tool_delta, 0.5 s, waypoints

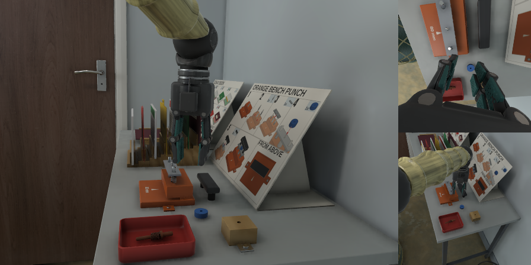R -12 163 627, -1 100 1, 98 1 -19, 40. Camera 287, 1 18 98, 100 -3 0

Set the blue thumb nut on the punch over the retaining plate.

R467531543500500523500
